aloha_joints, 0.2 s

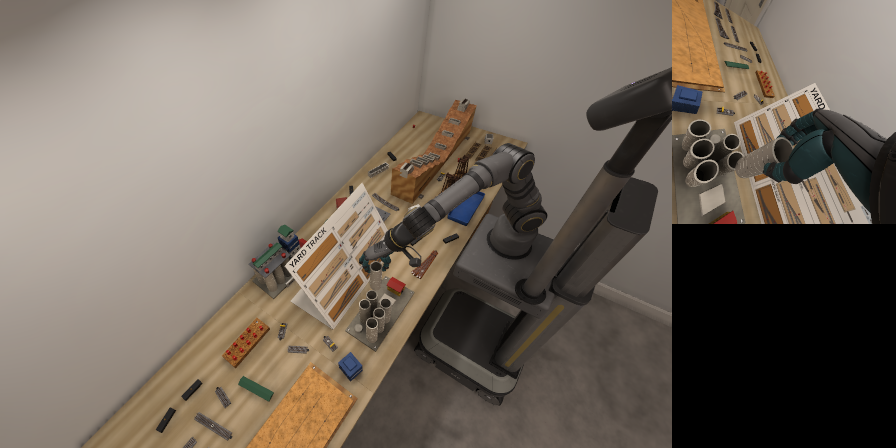R joints -42 21 26 83 -36 50 48, 335 450 254, -1 -1 -100, 83 55 -1, 30, tips 13 17 105, 18 59 106, 3 59 105. Torso joints 573. Base. Camera 52 912 1091, 44 -48 -76, -80 -60 -8
[-0.739, 0.366, 0.459, 1.457, -0.631, 0.873, 0.832, 0.37, 0.013, 0.017, 0.105, 0.018, 0.059, 0.106, 0.003, 0.059, 0.105, 0.573, 0.000, 0.000, 0.000]

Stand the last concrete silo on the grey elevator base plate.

[-0.849, 0.645, 0.486, 1.076, -0.672, 0.953, 0.688, 0.19, 0.014, 0.029, 0.103, 0.018, 0.050, 0.104, 0.004, 0.056, 0.104, 0.573, 0.000, 0.000, 0.000]
